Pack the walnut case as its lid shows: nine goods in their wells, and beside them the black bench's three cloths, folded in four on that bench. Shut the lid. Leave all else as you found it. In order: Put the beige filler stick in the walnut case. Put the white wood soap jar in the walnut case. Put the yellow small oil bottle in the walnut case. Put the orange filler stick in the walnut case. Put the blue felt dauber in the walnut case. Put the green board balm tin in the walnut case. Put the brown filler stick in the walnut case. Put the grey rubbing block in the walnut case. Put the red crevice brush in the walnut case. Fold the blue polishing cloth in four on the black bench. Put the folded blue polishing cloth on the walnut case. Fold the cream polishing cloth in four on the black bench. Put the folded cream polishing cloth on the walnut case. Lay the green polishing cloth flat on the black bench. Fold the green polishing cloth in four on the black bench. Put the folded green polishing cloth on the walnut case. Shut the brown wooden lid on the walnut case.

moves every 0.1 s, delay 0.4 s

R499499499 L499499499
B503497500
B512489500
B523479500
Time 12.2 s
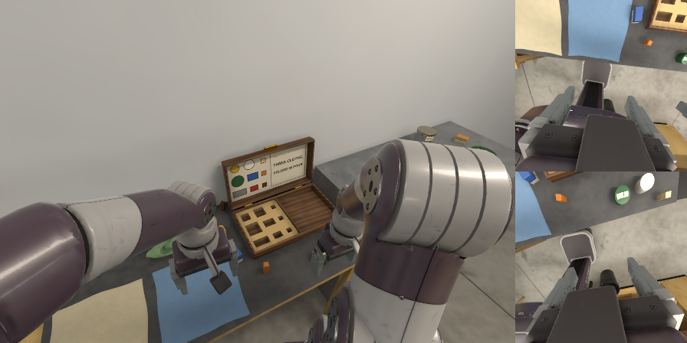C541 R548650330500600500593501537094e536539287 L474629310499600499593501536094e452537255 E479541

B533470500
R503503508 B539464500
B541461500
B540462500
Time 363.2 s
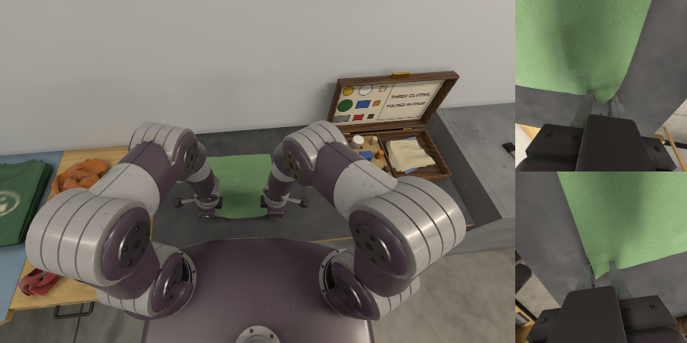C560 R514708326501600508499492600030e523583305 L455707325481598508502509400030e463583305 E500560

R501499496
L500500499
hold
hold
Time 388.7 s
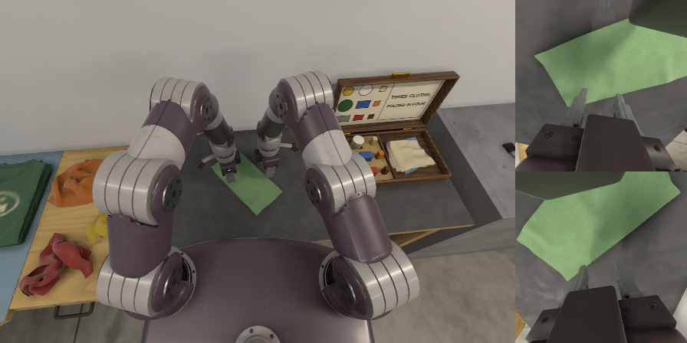C560 R508700365500600500474500597050e521581332 L474699357501600501527500404049e467579327 E500560

R491502503500486501500 L505503491500485500500
R492502503500487501500 L504502492500487500500
R494502502500489500500 L503502493500490500500
R495501501501493500500 L503501495500493500500
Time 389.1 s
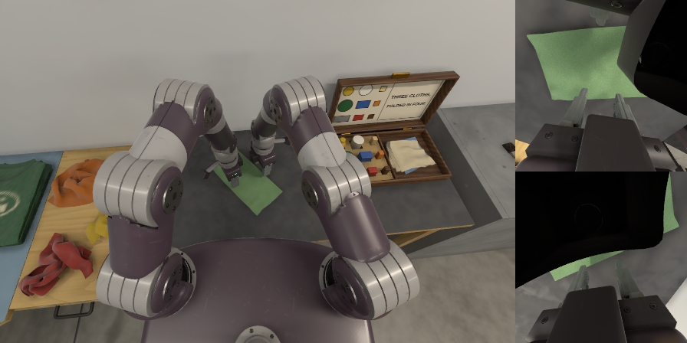C560 R504702366500600500451500587050e518584332 L476701353501600501550500413049e469579326 E500560

R498500500501497500500
hold
hold
R499505497499500500500 L500505498500500499500
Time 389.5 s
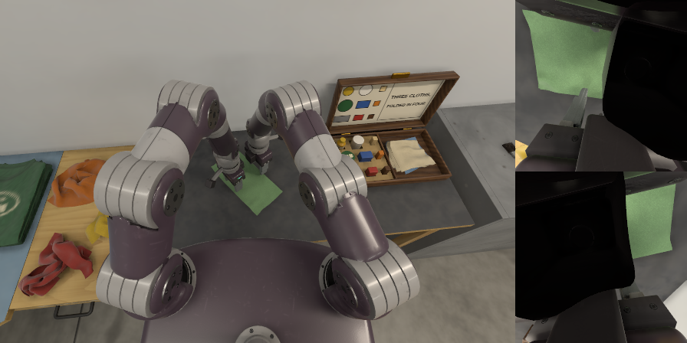C560 R500703368499600499435500576050e516587333 L478702350501600501566500425049e471579325 E500560

R497510495 L500510497
R497511496 L500510498
R499509498 L500509498
R500506499 L501506499500500500500
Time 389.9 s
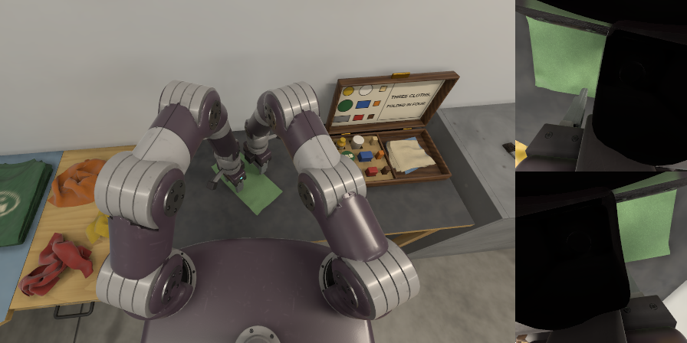C560 R500703368499600500433500574050e516587333 L478702350501600501568500427049e471580325 E500560

R500504499 L501505499
R500503499 L501503499
R500503499 L500503499
R501502499
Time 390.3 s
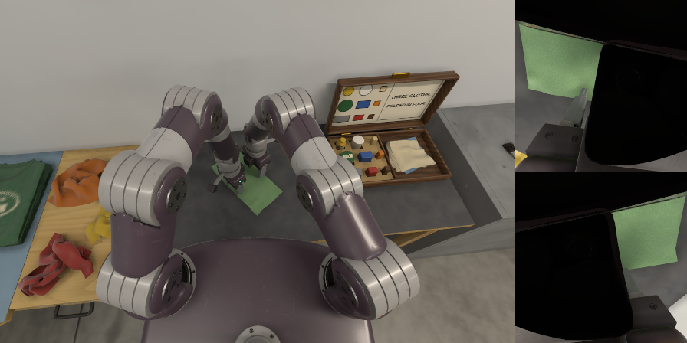C560 R499708367500600499432501574050e515591333 L478707349502600501568499427049e471584327 E500560

R501502499
hold
hold
R501502499500500499495 L500504499500500500496
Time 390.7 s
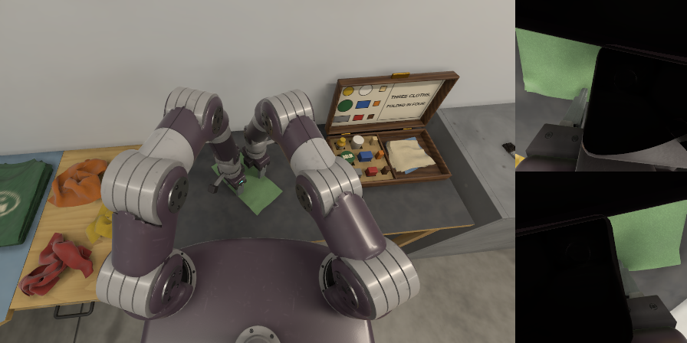C560 R498710367500600499432500574050e515592334 L478708350502600501568499427049e471585327 E500560

hold
hold
hold
R501502499499500500496 L500503498500500500496
hold
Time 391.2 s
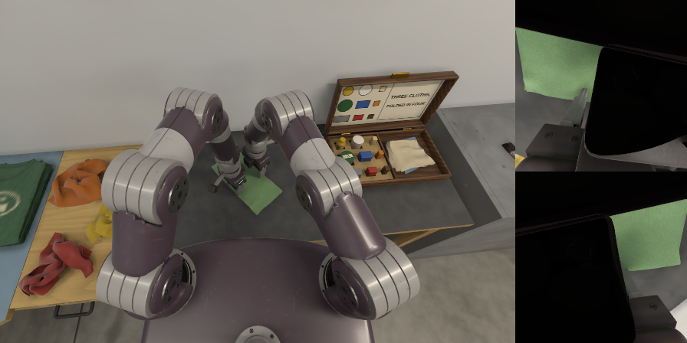C560 R499709368500600499432501574045e514593334 L478708350502600501568499427045e471585328 E500560

hold
hold
R501502498500500500496 L500504498500500500495
hold
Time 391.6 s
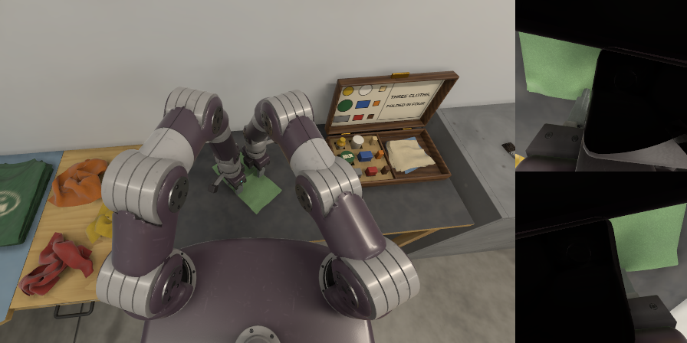C560 R499709368500600498432501574041e515593334 L478708350502600501568499427042e471585328 E500560

hold
R501502499500500499496 L500503498500500500496
hold
hold
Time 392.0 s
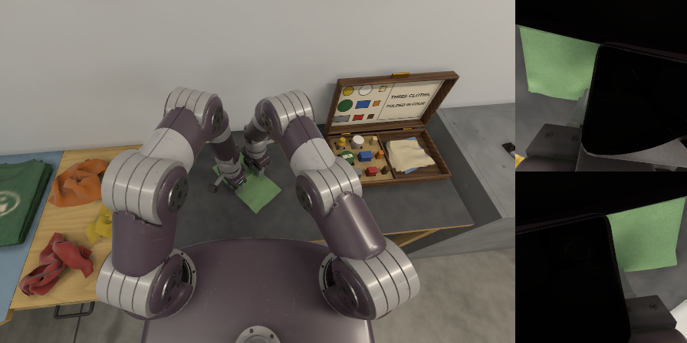C560 R498709368499600499432500574037e515593334 L478708350502600501568499427037e471585328 E500560

hold
R501502498500500500494 L500504499500500500495
hold
hold
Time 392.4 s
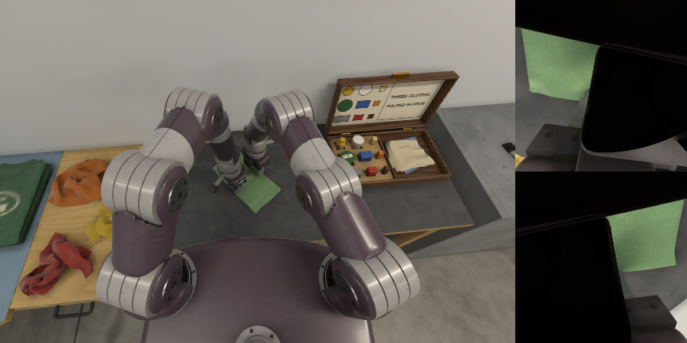C560 R499709368500600499432501574033e515593334 L478708350502600501568499427033e471585328 E500560

hold
R500502498499500500496 L500503498500500500494
hold
R501502499
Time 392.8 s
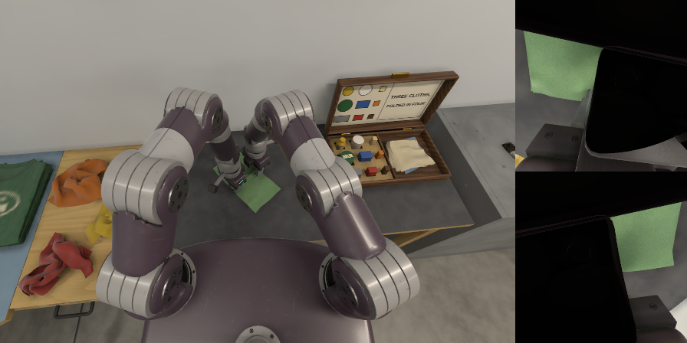C560 R499709368500600499432500574027e515592334 L478708350502600501568499427028e471585328 E500560

hold
R501502499500500500494 L500504498500500500495
hold
hold
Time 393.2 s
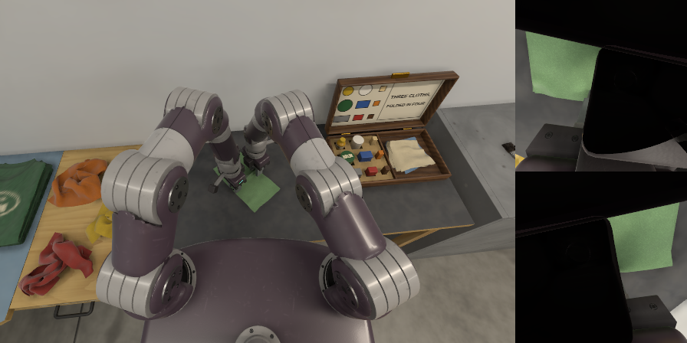C560 R498709368500600499432501574024e515593334 L478708350502600501568499427023e471585327 E500560

hold
R501502498500500499495 L500504498499500500495
hold
hold
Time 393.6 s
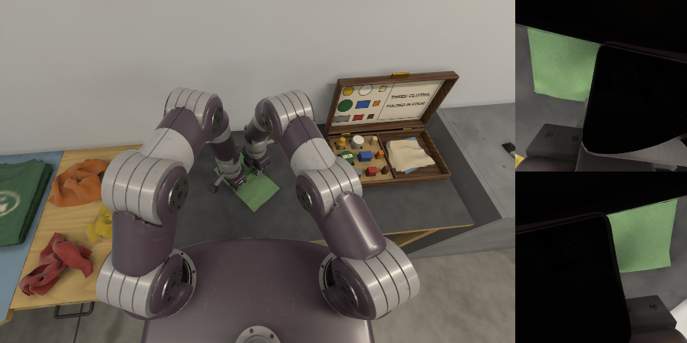C560 R499709368499600499432501574018e515593334 L478708350502600501568500427018e471585328 E500560

hold
R500502499500500500495 L499503499500500500495
hold
hold
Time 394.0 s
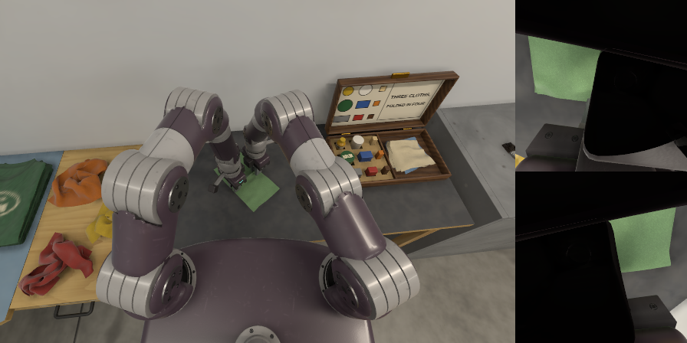C560 R499709368500600499432501574014e515593334 L478708350502600500568499427014e471585328 E500560

hold
R501502498499500500497 L500504498500501500494
L500504498500501500494
L500503498500500500497
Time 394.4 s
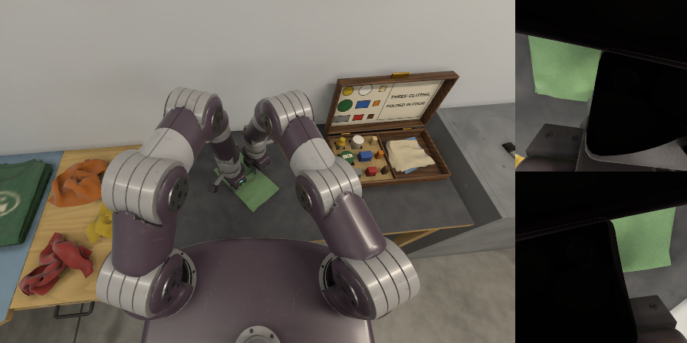C560 R498709368500600499432501574008e514593334 L478708350502600500568499427011e471585328 E500560

hold
L500504499500500500495
R500502499500500500490
hold
hold
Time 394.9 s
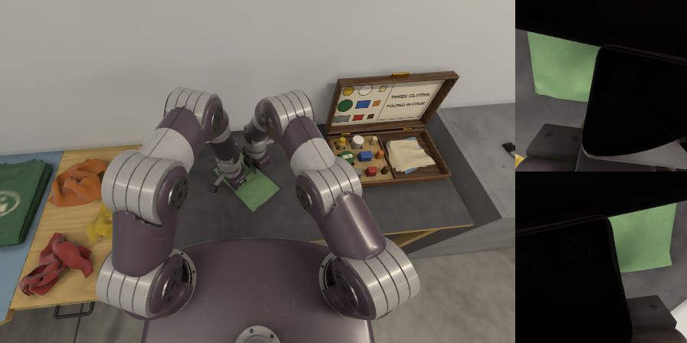C560 R499709368500600498432501574004e515593334 L478708350502600500568499427010e471585328 E500560

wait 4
R501500499501500500500 L500502498501500500500
R501498499 L500500498
R500497498 L499499499
R500496499 L499498499
R500497499 L500498498
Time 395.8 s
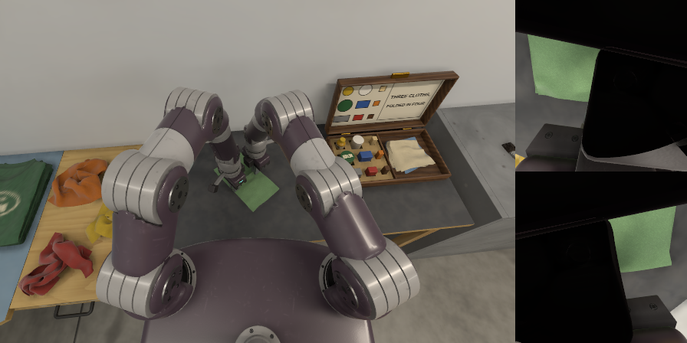C560 R498709368500600498432501574003e515593334 L478708350502600500568499427009e471585328 E500560

R500498499500500501500 L501498498
hold
R501499499
hold
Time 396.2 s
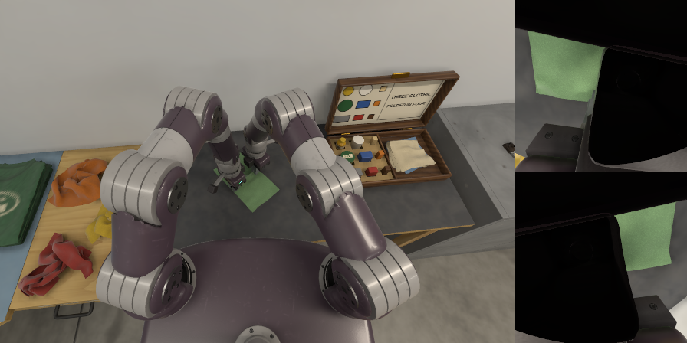C560 R499708367500600499432500574003e515591333 L478708349502600501568500427009e471584326 E500560

hold
L500499499500500500514
L501499498
L502499497
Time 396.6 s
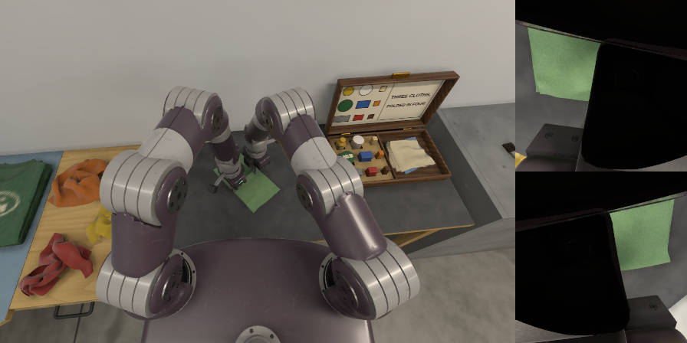C560 R499708367499600499432500574003e515591333 L478707349502600501568500427009e471584327 E500560

L503499496
hold
hold
hold
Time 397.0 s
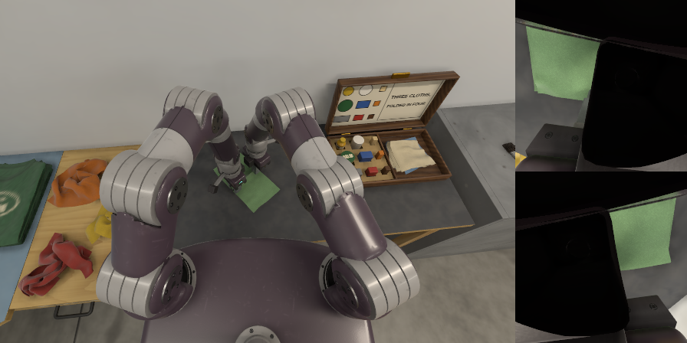C560 R499708367499600499432500574003e515591333 L478707349502600501568500427023e472584326 E500560

L500502499
L500503499
L500503499
L500502499500500500493
L500502500
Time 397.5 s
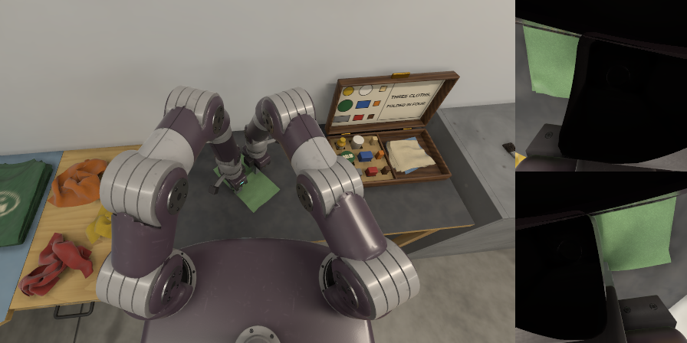C560 R499708367499600499432500574003e515591333 L479707348502600501568500427023e472583326 E500560

L500502500500500500495
hold
L500502499500500500496
L500502500
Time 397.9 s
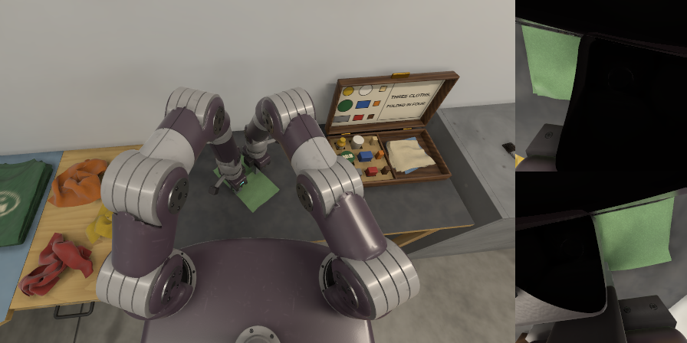C560 R499708367499600499432500574003e515591333 L479708348502600501568500427017e472584327 E500560

R500499499 L500502499500500500497
hold
L499502499
hold
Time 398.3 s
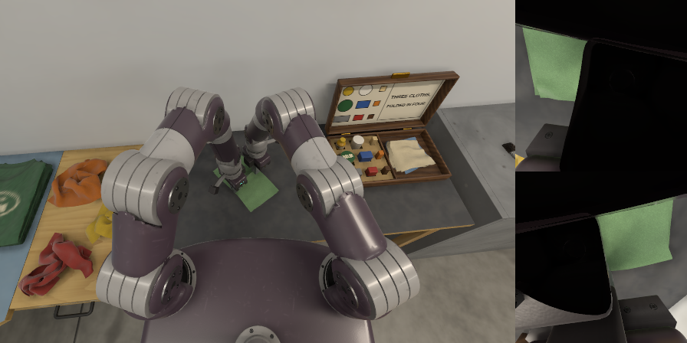C560 R499708367499600499432500574003e515591333 L479708349502600501568499427007e472584327 E500560

L500502499
L500502499499500499490
hold
L500502499500500500500
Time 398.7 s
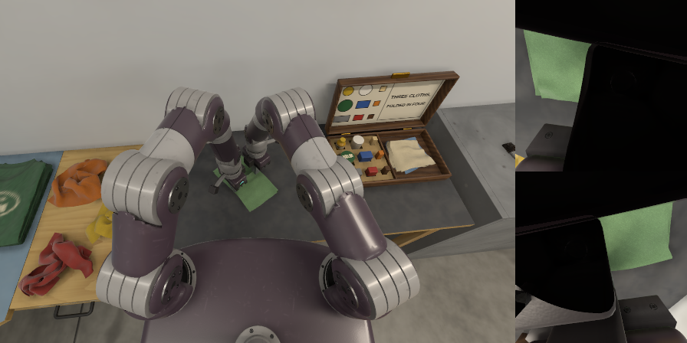C560 R499708367499600499432500574003e515591333 L479708349502600501568499427004e472584327 E500560

hold
hold
R500492499 L500495499
R500485499 L500488499501500501500
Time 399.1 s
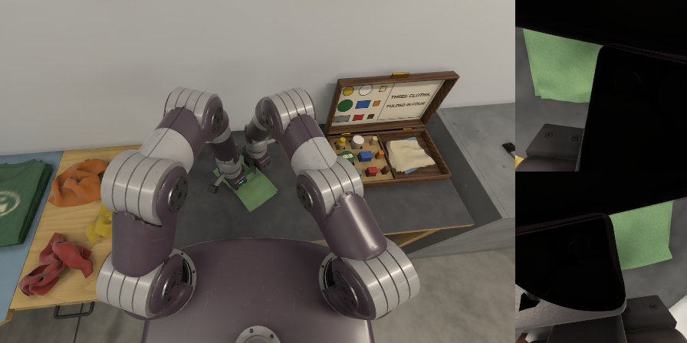C560 R499708367499600499432500574003e515591334 L479708349503600500568498427003e471584327 E500560

R501481498 L500483499
R501480497 L500481499
R501478497500501500500 L499478500500501500500
R501475498500502500500 L499476500500502500500
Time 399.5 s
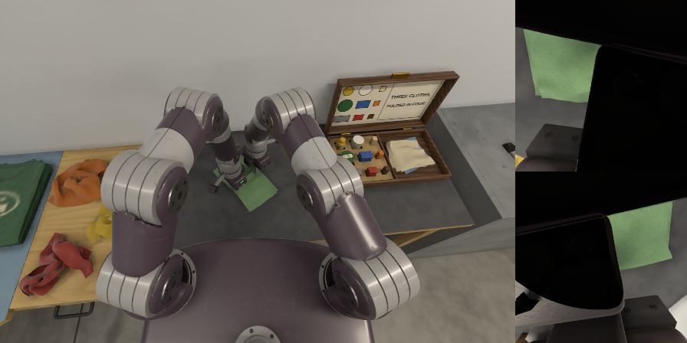C560 R499707367499600499432500574003e515590333 L479707349502600500568498427003e472584327 E500560

R502474498500503499500 L499475500500503500500
R502474497500503499500 L500474500500503500500
R503474495500503500500 L500474498500503501500
R505474492500504500500 L501475497500504501500
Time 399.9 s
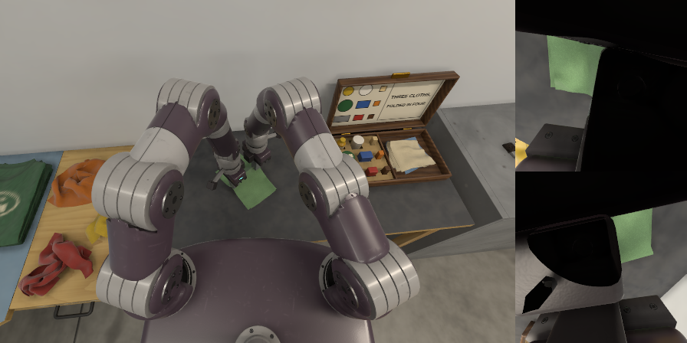C560 R499699367499600500433499574003e516582331 L478699349502600501568500427003e471577324 E500560

R507477488499507500500 L503478495500507500500
R509480485499511500500 L504481493500511500500
R510483483500512500500 L505484492500512500500
R512484481500512500500 L506485491499512500500
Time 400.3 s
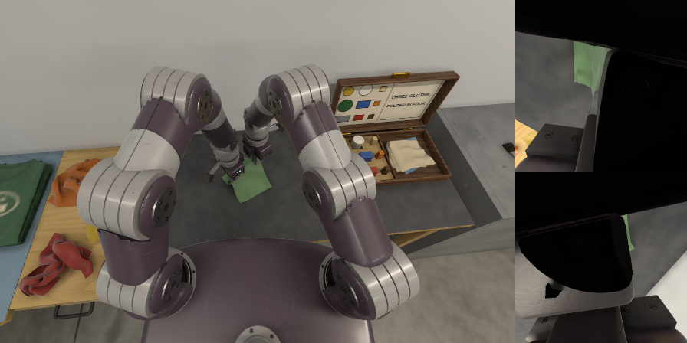C560 R500686365499600500437499577003e518570326 L478687349501600501564500423003e469566318 E500560

R512486479499513500500 L506486490499513500500
R512488478499513500500 L506488489500513500500
R512492477499513500500 L507491489500514500500
R511495477500514500500 L507494489500514501500
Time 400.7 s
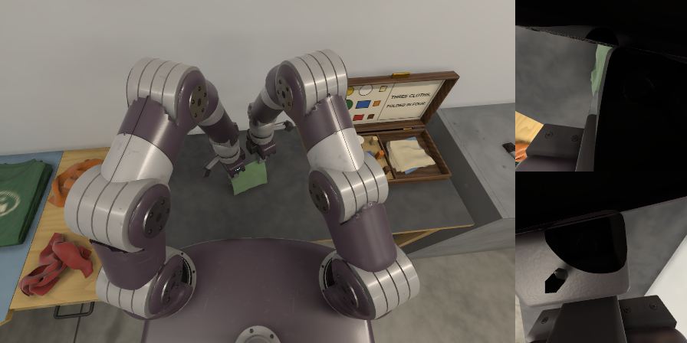C560 R503679360499600501447499585003e520563323 L479680347502600501553500415003e469561314 E500560

R511498477500515500500 L508497490500514500500
R511500479499514500500 L507501491500514500500
R509504484499512500500 L506504494500513500500
R507507491499511500500 L505506499500511500500
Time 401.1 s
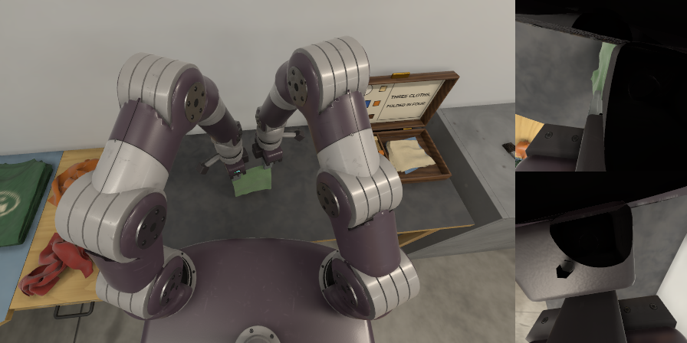C560 R508674352499600500464499593003e524556318 L482675343502600501536500407003e470557310 E500560

R504512501500507499500 L502511506
R501516510 L500515512500502500500
R499517516 L499516516
R498516517 L498515516
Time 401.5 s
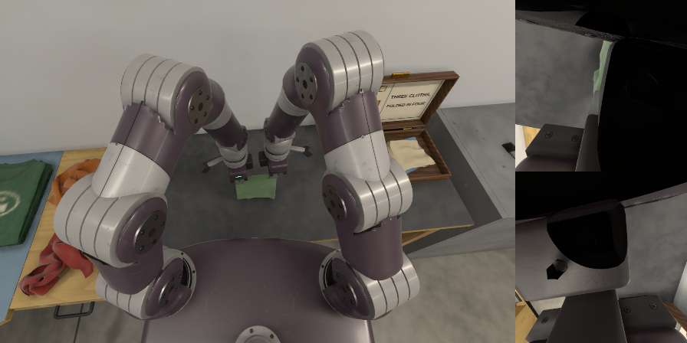C560 R512674343499600500485499599003e525553315 L485675339502600500516500401003e472556309 E500560

R498516517 L498515515
R499516516 L498514515
R499515516 L498514516
R498515517 L498515516
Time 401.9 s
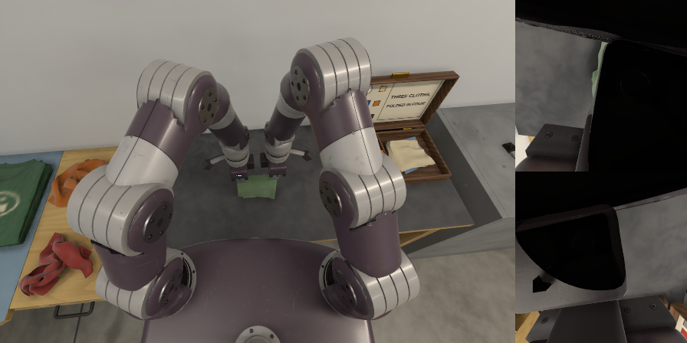C560 R513680347499600500491500600003e524558320 L486682344502600499510499401003e473562314 E500560

R498516517 L498516515
R498516517 L498515515
R498516517 L498515516
R499516517 L498515516
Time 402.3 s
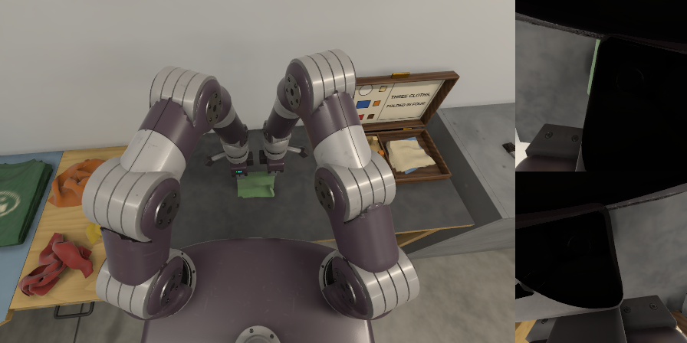C560 R512689355499600500490500600003e523569327 L485689352502600500510499401003e473571322 E500560

R499516517 L499515515
R498515517 L499515515
R499514516 L498514515
R499514516 L498512515
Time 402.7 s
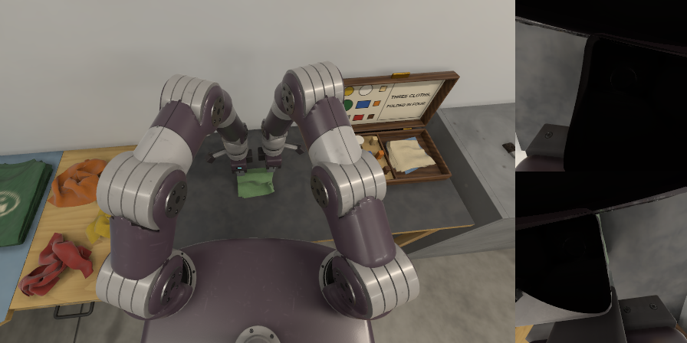C560 R512695362499600500490500600003e523575331 L484695358502600499510499401003e473577325 E500560

R499511513 L499509512
R499507511 L499507509
R499504509 L499504509
R499503509 L499502509
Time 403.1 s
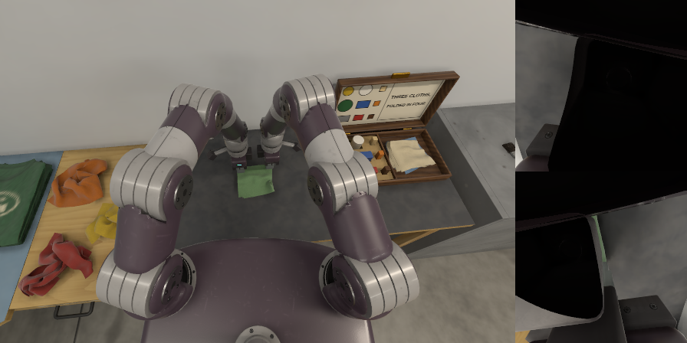C560 R511703369499600500490500600003e523585334 L483703365502600499510499401003e473586330 E500560

R499503509 L498502509
R500502508 L499502509
R500501505 L499501504
hold
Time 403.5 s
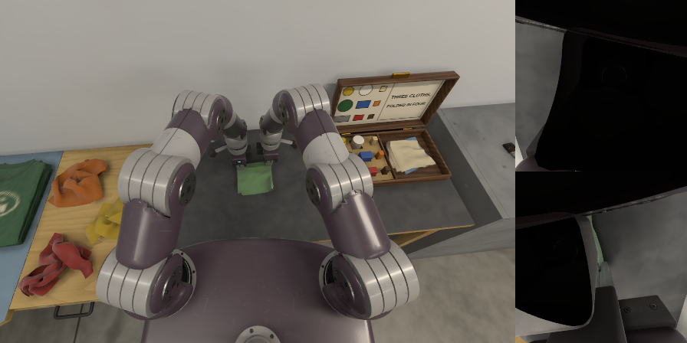C560 R510707375499600500490500600003e523592337 L483706371502600500510499401003e472592332 E500560

hold
L500500499
hold
R501498499 L500498499
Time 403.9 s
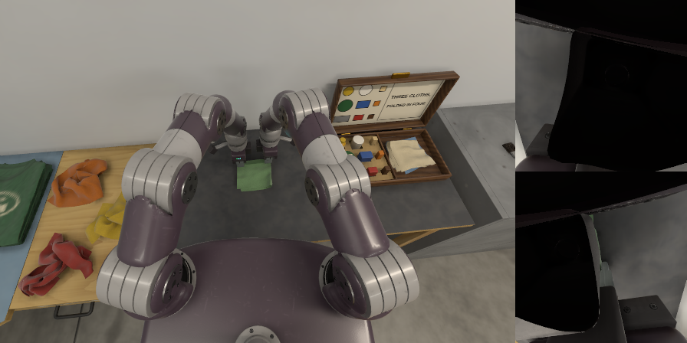C560 R510708378499600500490500600003e524594337 L482707374502600500510500401003e471594333 E500560

R501491499 L500491499
R500484499 L500484499
R500478498 L499479499
R501476498 L499478499
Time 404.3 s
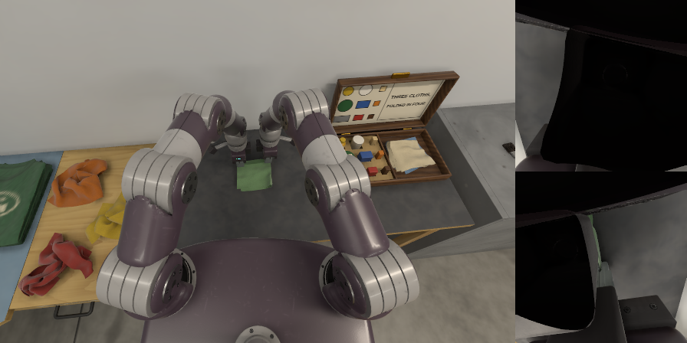C560 R510708378499600500490500600003e524594337 L482707374502600500510500401003e471594333 E500560

R500476500 L500478501
R500479502 L500481503
R500491508 L499492508
R499506512 L498505512
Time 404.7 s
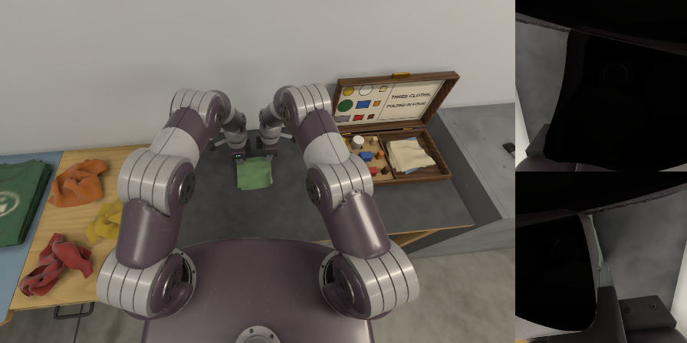C560 R510701378499600501490499600003e524587335 L482700374502600500510500401003e471587331 E500560

R499514513 L498513513
R499516513 L499515512
R500516512 L499514511
R500514512 L499513511
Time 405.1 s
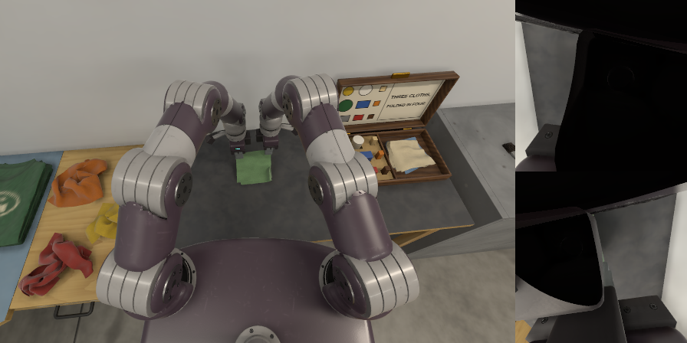C560 R510694380499600500490500600003e524584335 L482695377502600500510500401003e470585332 E500560

R499511510 L499511509
R500509508 L499509508
R500507508 L499506508
R499506508 L499505507
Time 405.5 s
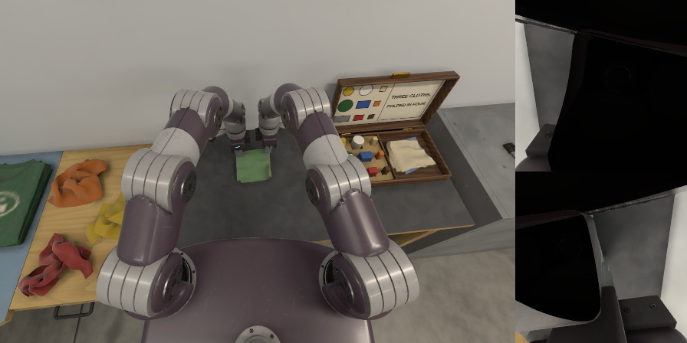C560 R509701386499600499490500600003e524595337 L482701382502600499510499401003e470593334 E500560

R499505507 L498504507
R500504506 L499504506
R501502503 L499502503
hold
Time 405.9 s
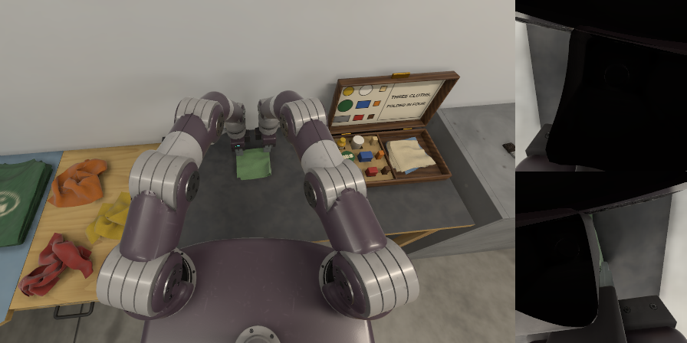C560 R509706390499600500490500600003e525603339 L481705386502600500510499401003e470600336 E500560

hold
hold
R501492495 L500493496
R501484491 L501485492
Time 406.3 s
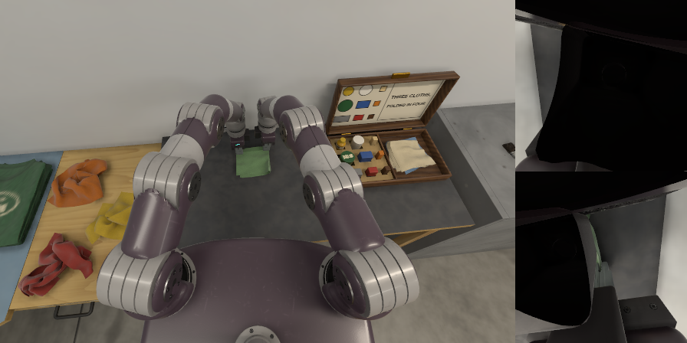C560 R508708393499600500490500600003e525608339 L481707389502600500511500401003e469604337 E500560

R502478489 L501480489
R502477487 L501479488
R502477487 L501479489
R501478487 L500480488
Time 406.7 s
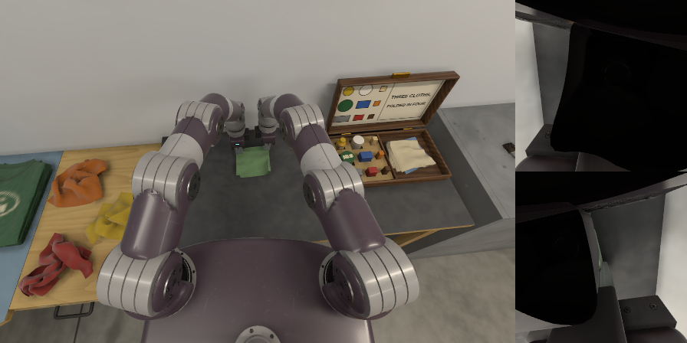C560 R508706392499600500490499600003e525606338 L481705388502600500511500401003e469603337 E500560

R501477486499500500500 L500479488
R502476485498500500500 L501478486498500500500
R503475482497500499500 L502476484497500500500
R503474479496500499500 L502475481496500500500
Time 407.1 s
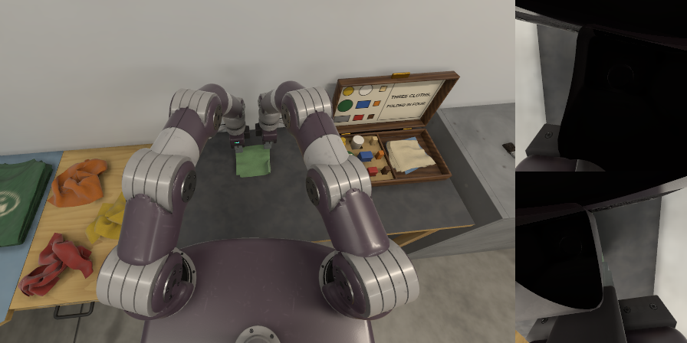C560 R509697388499600501490499600003e525593337 L481697384502600501510500401003e470592335 E500560

R503473477496500499500 L502475479496500500500
R503473476496500499500 L502475478496501500500
R503475475495500499500 L502476477495501500500
R503477474495500500500 L502478475495500500500
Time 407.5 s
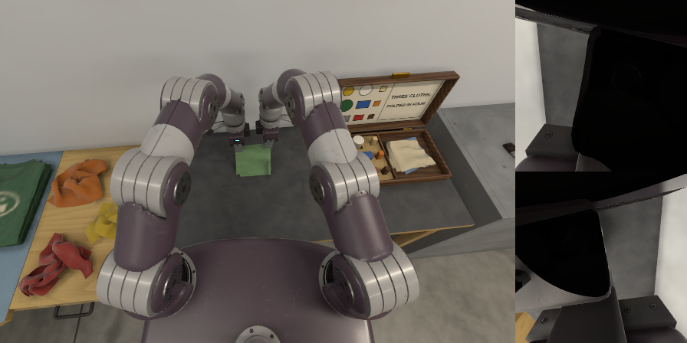C560 R510685380499600498490502599003e525579333 L482686377502600498511497401003e470579330 E500560

R503482472495500500500 L502483474495500500500
R503488470495500499500 L502488472494500499500
R503493469494500499500 L503494471494500499500
R503497469494500499500 L503497469495500500500
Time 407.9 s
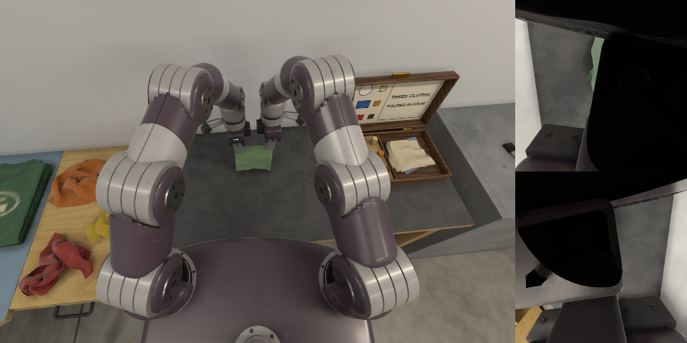C560 R511675370500600492490508599003e526567327 L483676368503600492510492401003e470569324 E500560

R504499469495500499500 L503499469495500500500
R504500469495500499500 L503500469495500500500
R503500469495500500500 L503501469495501500500
R503500469495500500500 L503500470495501499500
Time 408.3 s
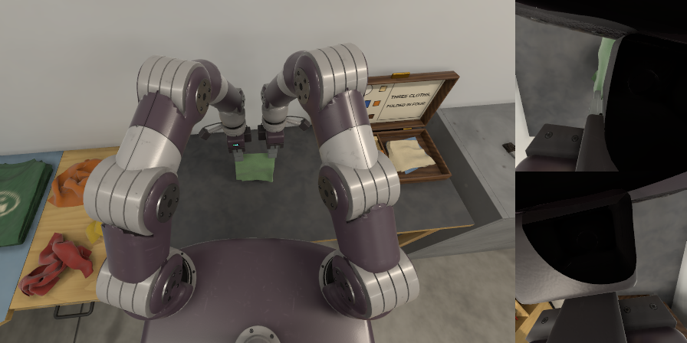C560 R512672360500599486490514598003e527562324 L484673357504599486511486402003e470565321 E500560

R503500469495500499500 L503500470495500499500
R503500471495500499500 L503500471495500500500
R503500476 L502500476496500500500
R502500484497500500500 L501500483497500499500
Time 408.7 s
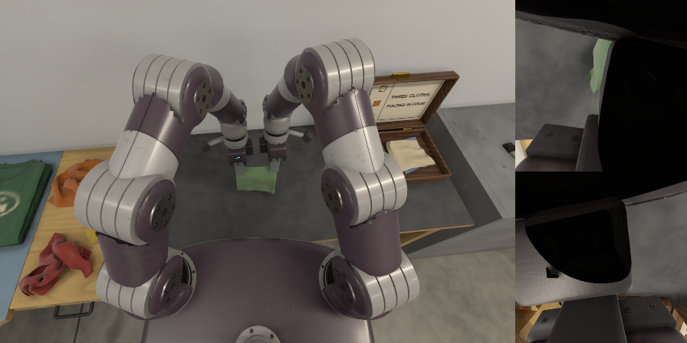C560 R513672347501598479490521597003e526558321 L485673345504598480510479403003e471561317 E500560

R501500491 L501500491
L500500497
R500499499
hold
